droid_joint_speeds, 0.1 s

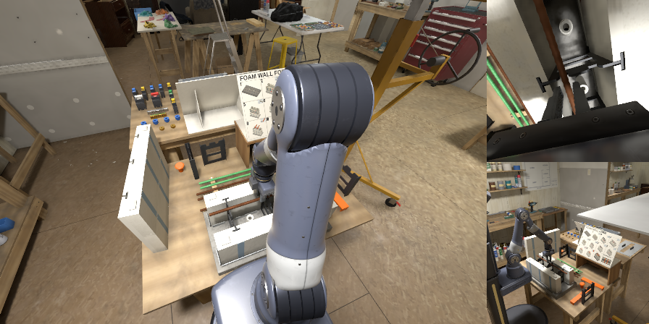R joints 14 24 114 0 42 77, 371 -79 199, -1 0 -100, -100 1 1, 20. Torso joints 475. Base. Head -20 47. Camera 16 125 821, 64 -24 -73, -35 -94 0

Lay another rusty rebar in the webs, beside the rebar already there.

[-0.04, -0.18, -0.26, 0.01, 0.53, 0.02, 0.82, -0.001, 0.000, 0.000, 0.00, 0.00, 0.00]
